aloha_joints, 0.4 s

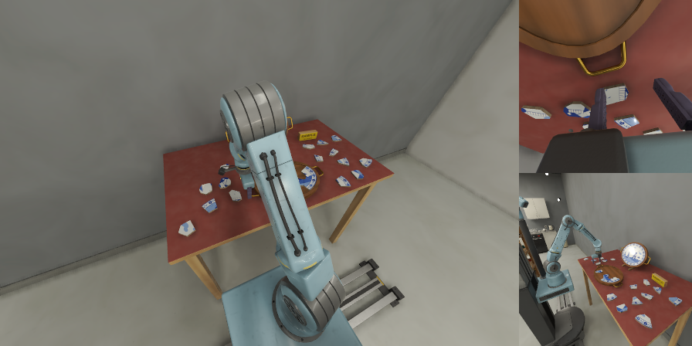R joints -16 29 -20 115 4 45 71, 508 5 62, 0 0 -100, -99 11 0, 62. Torso joints 473. Base. Camera 15 152 625, 66 -29 -69, -40 -92 0
[-0.276, 0.500, -0.345, 2.010, 0.061, 0.783, 1.243, 0.86, 0.473, 0.000, 0.000, 0.000]

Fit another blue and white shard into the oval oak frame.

[-0.458, 0.552, -0.278, 1.915, 0.011, 0.828, 1.281, 0.86, 0.473, 0.000, 0.000, 0.000]
